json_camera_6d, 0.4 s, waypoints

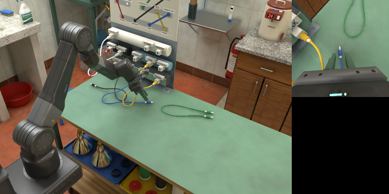R -1 -3 1539, 48 67 57, 10 60 -79, 29. Base. Camera 979, 2 -80 -60
{"arm": {"position": [-0.001, -0.003, 1.539], "rotation": [0.871, -0.438, -0.224, 0.099, 0.601, -0.793], "gripper": 0.029}, "base": [0.000, 0.000, 0.000]}

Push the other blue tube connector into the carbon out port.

{"arm": {"position": [-0.003, 0.000, 1.542], "rotation": [0.871, -0.439, -0.222, 0.101, 0.601, -0.793], "gripper": 0.029}, "base": [0.000, 0.000, 0.000]}
